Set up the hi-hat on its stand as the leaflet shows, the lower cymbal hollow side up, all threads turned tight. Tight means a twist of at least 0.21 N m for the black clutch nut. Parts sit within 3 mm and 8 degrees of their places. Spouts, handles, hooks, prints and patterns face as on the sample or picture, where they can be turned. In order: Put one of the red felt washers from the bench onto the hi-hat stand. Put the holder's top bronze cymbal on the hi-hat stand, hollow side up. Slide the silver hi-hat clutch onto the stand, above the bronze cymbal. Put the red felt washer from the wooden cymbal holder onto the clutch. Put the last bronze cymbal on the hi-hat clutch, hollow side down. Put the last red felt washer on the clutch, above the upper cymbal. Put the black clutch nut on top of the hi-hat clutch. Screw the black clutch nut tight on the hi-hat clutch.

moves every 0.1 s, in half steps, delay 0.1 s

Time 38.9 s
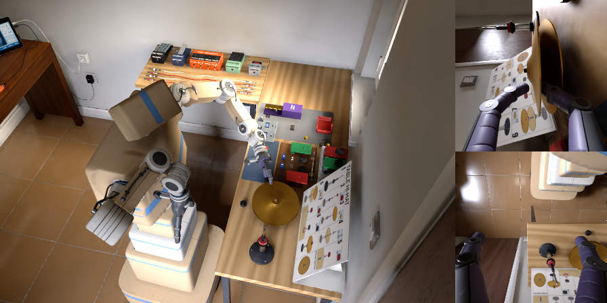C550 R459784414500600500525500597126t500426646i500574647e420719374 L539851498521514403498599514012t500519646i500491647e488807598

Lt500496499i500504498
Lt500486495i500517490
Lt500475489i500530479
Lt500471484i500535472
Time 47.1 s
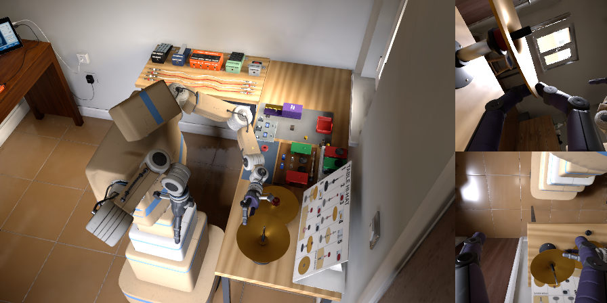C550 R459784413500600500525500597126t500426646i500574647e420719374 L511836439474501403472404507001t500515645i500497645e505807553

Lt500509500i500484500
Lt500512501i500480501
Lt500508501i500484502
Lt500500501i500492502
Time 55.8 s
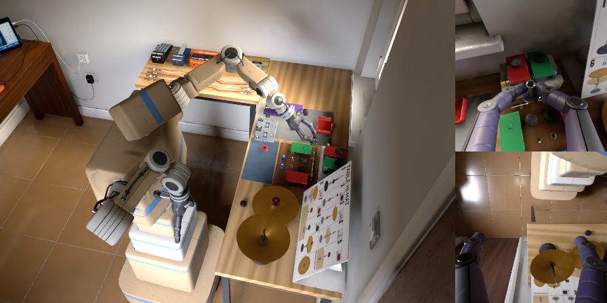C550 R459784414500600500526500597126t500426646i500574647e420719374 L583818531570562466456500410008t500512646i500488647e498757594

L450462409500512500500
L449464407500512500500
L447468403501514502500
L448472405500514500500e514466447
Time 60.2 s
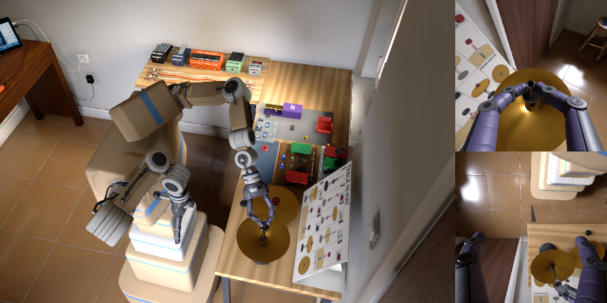C550 R459784413500600500525500597126t500426646i500574647e420719375 L526809425526565428406499465008t500512646i500488647e502748529

L499508503
L498510501
L496510502
L497508504
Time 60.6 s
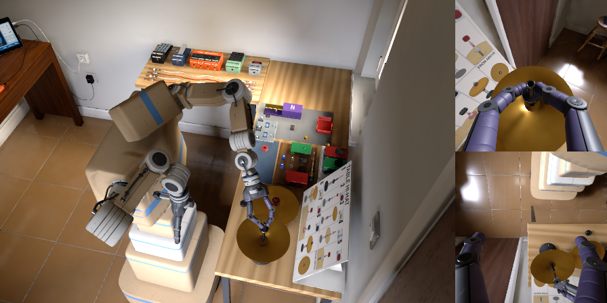C550 R459784413500600500525500597126t500426646i500574647e420719375 L526811425526565428406499465008t500512646i500488647e503750528

L499508503
L499508503
L497508504
L497508504
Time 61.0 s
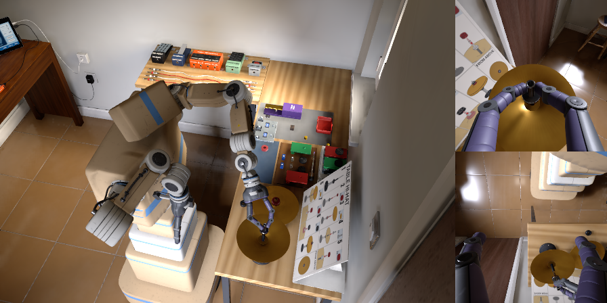C550 R459784413500600500525500597126t500426646i500574647e420719375 L526814425526565428406499465008t500512646i500488647e503751528

L499510503
L499510503
L497508504
L497506504
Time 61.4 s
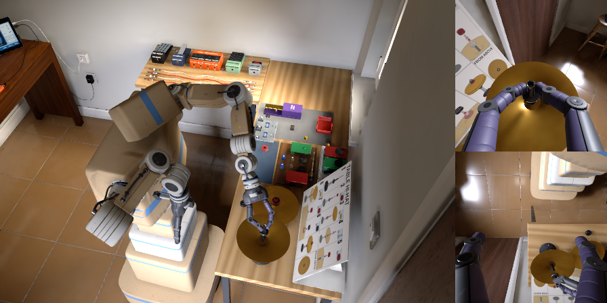C550 R459784413500600500525500597126t500426646i500574647e420719375 L526816425526565428406499465008t500512646i500488647e504753528

L499508503
L498508501
L496508502
L497508504
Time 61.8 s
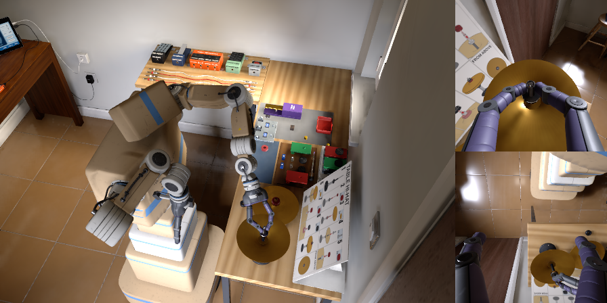C550 R459784413500600500525500597126t500426646i500574647e420719375 L526818425526565428406499465008t500512646i500488647e504754528

L499510503
L499508503
Li500506498
hold
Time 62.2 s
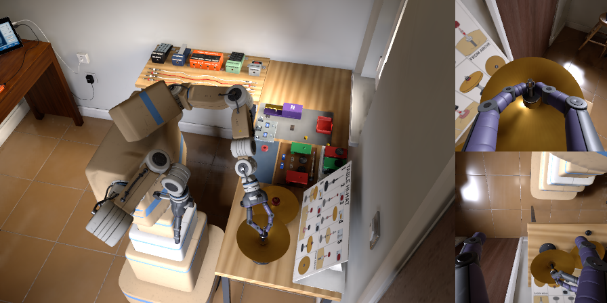C550 R459784413500600500525500597126t500426646i500574647e420719374 L526821425526565428406499465008t500512646i500488647e504755528

hold
Lt500496499i500504499
Lt500499500i500501500
Lt500502500i500499500
Lt500504500i500497500
Lt500507499i500493499
Lt500510500i500490500
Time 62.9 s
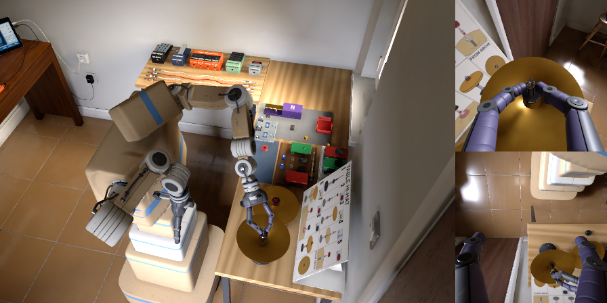C550 R459784413500600500525500597126t500426646i500574647e420719375 L526821425526565428406499465015t500516646i500485647e504755528

Lt500508500i500492500
hold
hold
hold
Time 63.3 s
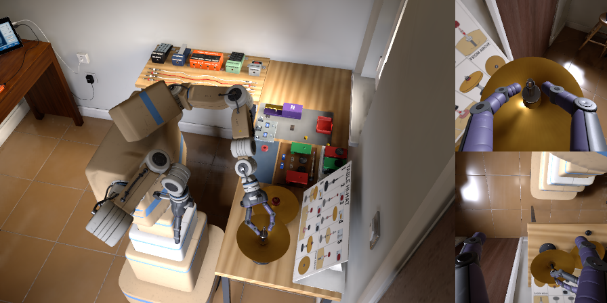C550 R459784413500600500525500597126t500426646i500574647e420719375 L526821425526565428406499465031t500524646i500477647e504755528

L496494506
L493484521
L487474537t500508500i500492500
L482468551498498501500
L484474559498496501500
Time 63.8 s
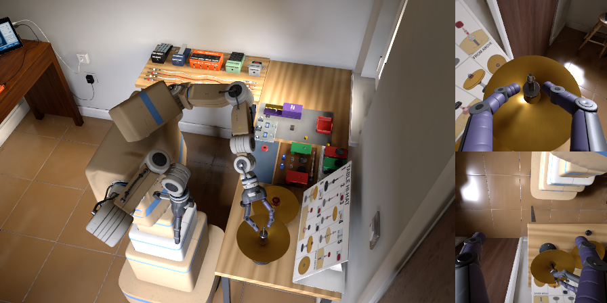C550 R459784413500600501525499597126t500426646i500574647e420719375 L524817430526564428406499465037t500528646i500474647e505751534

L495498573500490500500
L509526582500484500500
L518542589500480500500e513512556
L522546592500478500500
